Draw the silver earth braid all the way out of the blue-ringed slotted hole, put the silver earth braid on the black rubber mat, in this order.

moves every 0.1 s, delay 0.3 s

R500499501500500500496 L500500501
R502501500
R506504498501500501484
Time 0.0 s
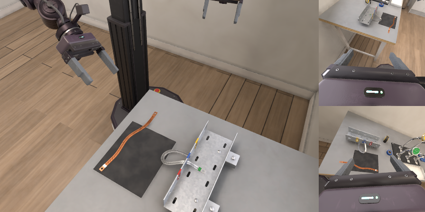C549 R463609374561554443460459418110e416499402 L560618464478562425404497526110e576562591

R512510493502500502500
R520516488503499503476
R526521484503499504500
R530524482504499504484
R532526481505499504500
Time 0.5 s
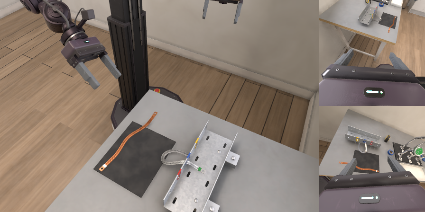C549 R467612371560557444461460417087e416500401 L560618464477562425404497526110e576562591

R533526480505499505484 L499499502
R532525481505499505500
R531525481505498505487
R530526482504499505500
R529527483504499504492
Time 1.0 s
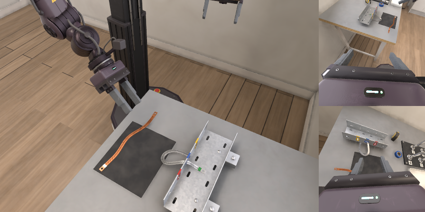C549 R485627359557566451466464413049e417510398 L560618464477562425404497526110e576562591

R528528483504499504500
R525529484504499504497
R522529487503499503500
R518529490503499503500
R513523493
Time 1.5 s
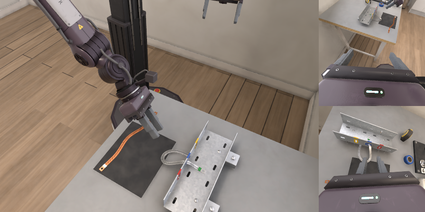C549 R502643348553574458471469410026e421528392 L560618464478562425404497526110e576561591

R507515496501500501500
R503507499
R501502501
hold
hold
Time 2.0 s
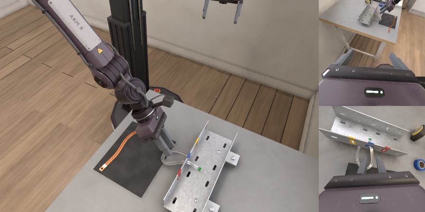C549 R509656343550577462473472408026e429543390 L560618464477562425404497526110e576561591

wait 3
R499498502
hold
hold
R500499501
R502502499
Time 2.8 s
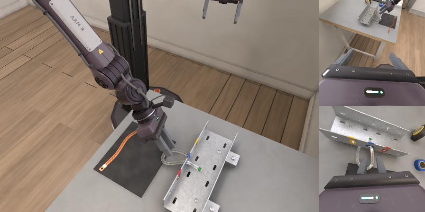C549 R509656343550577462473472408026e429544390 L560618464477562425404497526110e576561591

R505505497500501500500
R508510495
R510514493501502499500
R511515493
R510514493500501500474
R508510495
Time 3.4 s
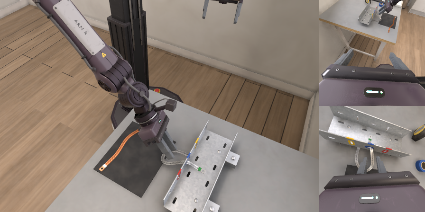C549 R511659342550578461472472408026e432547390 L559618464477562425404497526110e576561591

R505506498
R502503500
hold
hold
hold
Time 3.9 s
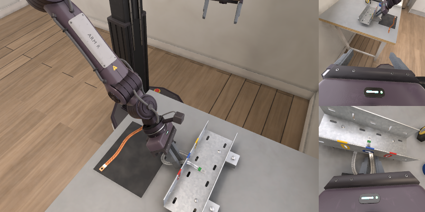C549 R516666338550578461470473408011e438555391 L560618464477562425404497526110e576561591

hold
hold
hold
hold
hold
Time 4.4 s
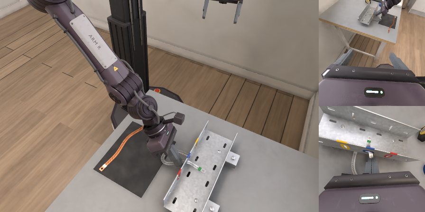C549 R516666338550578461470473408000e438555391 L560618464477562425404497526110e576561591

hold
hold
R496495504
R492490507
R488486510
R485485513
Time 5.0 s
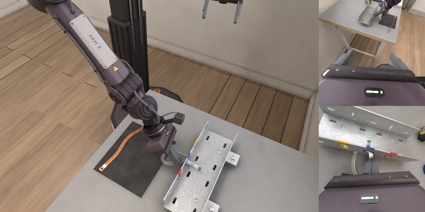C549 R516666338550578461470473408000e438555391 L560618464477562425404497526110e576561591

R483487513
R483491512
R486495510
R489498508
R494498505
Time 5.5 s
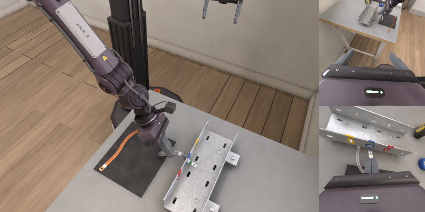C549 R509660343549578461470473408000e431547391 L559618464477562425404497526110e576561591

hold
hold
hold
hold
hold
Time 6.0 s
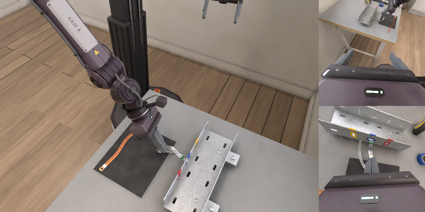C549 R504659346550578461470473408000e428544391 L560618464477562425404497526110e576561591

hold
hold
hold
hold
hold
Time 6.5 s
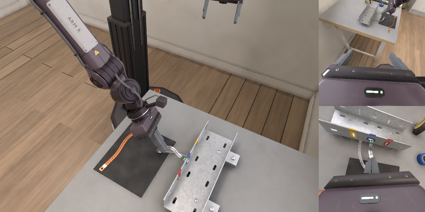C549 R504659346550578461470473408000e428544391 L560618464477562425404497526110e576561591

R496498503500502499500
R492495505500504499500
R488491507500509500500
R485488507500513500500
R485484504500516500500
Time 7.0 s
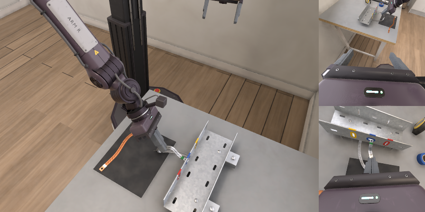C549 R504659346550577461469473409000e428543391 L560618464477562425404497526110e576561591

R489482500500517500500
R493481497500517500500
R495481494500518500500
R496480492500518500500
R496480493500518500500
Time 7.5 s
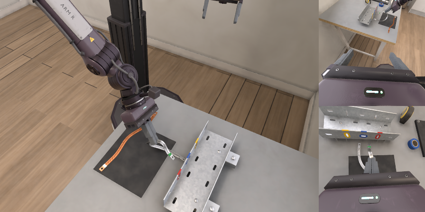C549 R497652348538577450447474419000e424537392 L559618464477562425404497526110e576561591

R496480493500518500500
R496480493500518500500
R496480493500518501500
R496480494500518501500
R496480494500518500500
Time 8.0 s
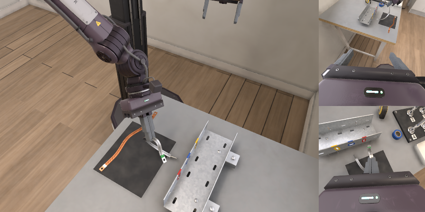C549 R495641344519578440423474442000e424533391 L560618464477562425404497526110e576561591

R496480494500518500500
R496482495500516500500
R497484496500514501500
R497488498500511501500e513510495
R499492499500507500500e510505496
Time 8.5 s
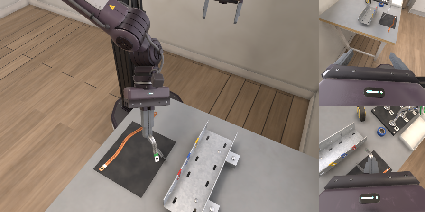C549 R492631340498578437408474471000e427535390 L560618464477562425404497526110e576561591

R499496500
hold
hold
hold
hold
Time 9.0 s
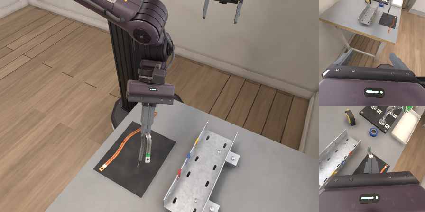C549 R491625338487578438404474487000e431538388 L560618464477562425404497526110e576561591

hold
hold
hold
hold
hold
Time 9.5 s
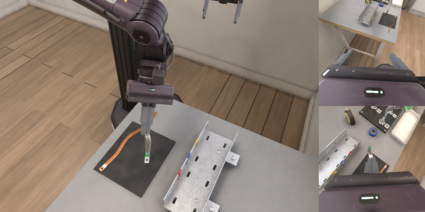C549 R491625338487578438404474487000e431538388 L560618464477562425404497526110e576561591

hold
hold
hold
R499505503499502500500
R497514505499505500500
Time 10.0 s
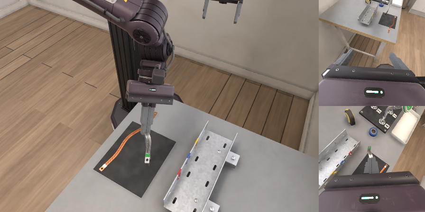C549 R491625338487578438404474487000e431538388 L560618464477562425404497526110e576561591

R495527508500509500500
R493537511500512501500
R492543513500514501500
R491545513500515500500
R491544513500513500500
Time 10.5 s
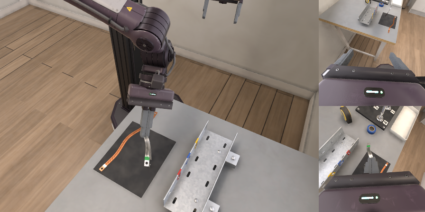C549 R490632340482577439404474495000e434543388 L559618464477562425404497526110e576561591

R492540512500510500500
R493534510500506500500
R494529509500503500500
R496522507
R498514505
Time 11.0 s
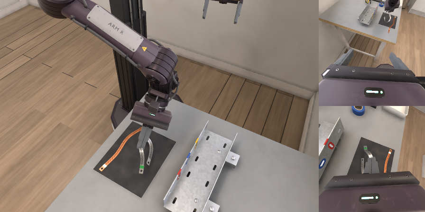C549 R486657346467577446406473519000e444559390 L560618464477562425404497526110e576561591

R499507503
hold
hold
hold
hold
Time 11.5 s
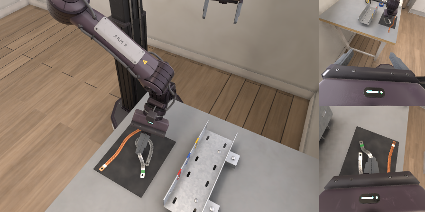C549 R484668349465577447406472522000e447563392 L560618464477562425404497526110e576561591

R499499501500500500520
hold
hold
hold
hold
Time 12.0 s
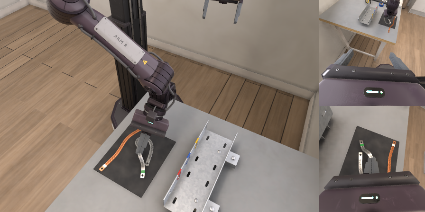C549 R484668349465577447406472521000e447563392 L560618464477562425404497526110e576561591

hold
hold
hold
R501496502500500500504
R502491504
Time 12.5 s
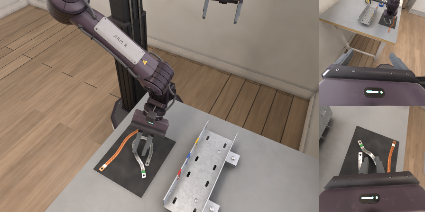C549 R484668349465577447406472521020e447563392 L560618464477562425404497526110e576561591

R504482509500500500517
R507472513
R507471513499500500536
R505479509
R503486506
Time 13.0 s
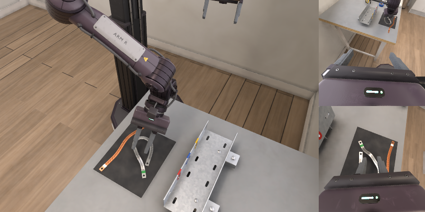C549 R485664351465578447406473521038e446562392 L560618464477562425404497526110e576561591

R502488505
R502489505
R502489505
R505489506500500499500e510494494
R506488506e518480484
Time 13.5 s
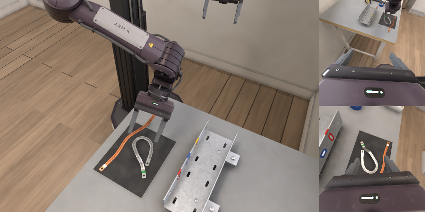C549 R488653355466577446406473521074e445562392 L560618464477562425404497526110e576561591

R504487505500500500527e524470479
R502488505e526467480
R499487504500501501500e524468484
R499486504e520474489
R500487505e517479493
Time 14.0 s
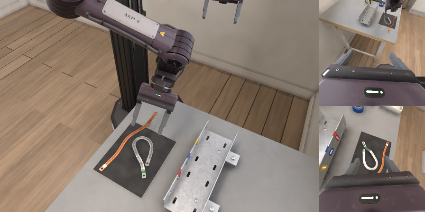C549 R491646358467578446406474521074e453551384 L560618464477562425404497526110e576562591

R501488506e517482495
R502487505500500500510e516482496
R503487505e514484497
R502488504e512483497
R500493503500500501500
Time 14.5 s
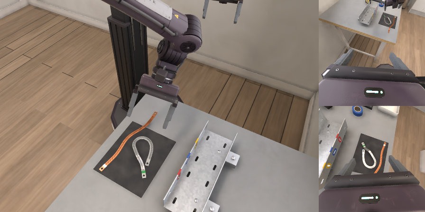C549 R491640360466577447406473522101e461540380 L560617464477562425404497526110e576561591

hold
hold
hold
hold
hold
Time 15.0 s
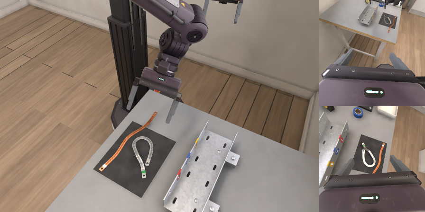C549 R492636361465577447406473521110e465533379 L560618465477562425404497526110e576561591

hold
hold
hold
hold
hold
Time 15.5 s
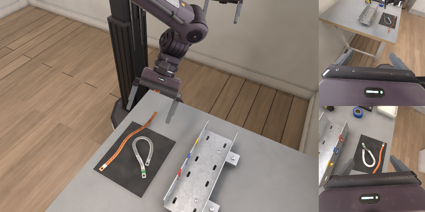C549 R492636361465577447406473522110e465534379 L560618464477562425404497526110e576561591

hold
hold
hold
hold
hold
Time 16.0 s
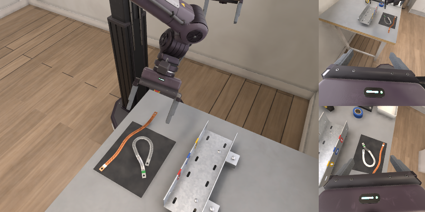C549 R492636361465577447406473522110e465534379 L560618465477562425404497526110e576561591

done
